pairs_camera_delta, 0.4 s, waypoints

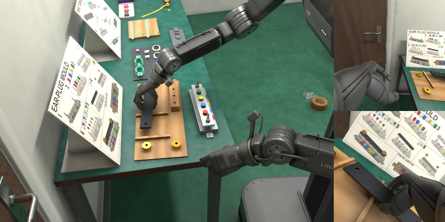R -73 -17 1209, 8 83 56, -100 9 1, 34, tips 14 16 104, 18 63 105, 3 63 105, -11 62 102, -23 60 92. L 115 122 849, -24 16 96, 90 -33 28, 18, tips 12 -18 104, 13 -61 106, 5 -36 62, -9 -33 55, -18 -33 50. Base. Camera 812, -7 -75 -66

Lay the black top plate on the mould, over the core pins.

R: position x=+64 y=-34 z=-37 rotation rx=-0.4 ry=-0.6 rz=-0.7 grip=-15 thumb thumb_x=+2 thumb_y=+29 thumb_z=-9 index index_x=-1 index_y=-16 index_z=-4 middle middle_x=+0 middle_y=-9 middle_z=-3 ring ring_x=+0 ring_y=-4 ring_z=+0 little little_x=+0 little_y=-2 little_z=+0 | L: position x=+0 y=+0 z=+0 grip=+1 thumb thumb_x=+0 thumb_y=+1 thumb_z=+0 index index_x=+0 index_y=+0 index_z=+0 middle middle_x=+0 middle_y=+0 middle_z=+0 ring ring_x=+0 ring_y=+0 ring_z=-1 little little_x=+0 little_y=+0 little_z=+0
